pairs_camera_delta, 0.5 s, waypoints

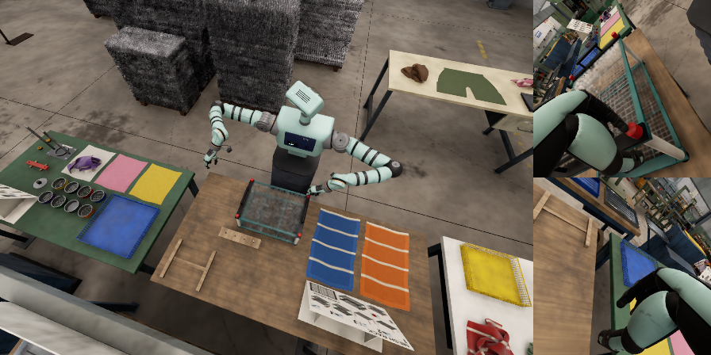R -318 -72 1258, -3 54 84, -77 53 -36, 21, tips 13 16 105, 13 63 105, 5 37 62. L 273 102 1281, -4 53 85, 100 2 4, 16, tips 12 -19 104, 13 -59 105, 6 -37 62. Base. Camera 2125, 2 -53 -85

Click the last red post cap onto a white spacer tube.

R: position x=-3 y=+3 z=+0 rotation rx=+0.1 ry=+0.1 rz=+0.0 grip=+1 thumb thumb_x=+0 thumb_y=+0 thumb_z=+0 index index_x=+0 index_y=+0 index_z=+0 middle middle_x=+0 middle_y=+0 middle_z=+0 | L: position x=-4 y=-1 z=-2 rotation rx=+0.1 ry=+0.9 rz=-0.6 grip=+1 thumb thumb_x=+0 thumb_y=+0 thumb_z=+0 index index_x=+0 index_y=-1 index_z=+0 middle middle_x=+0 middle_y=+0 middle_z=-1 | base forward=+0 left=+0 turn_left=+0.0
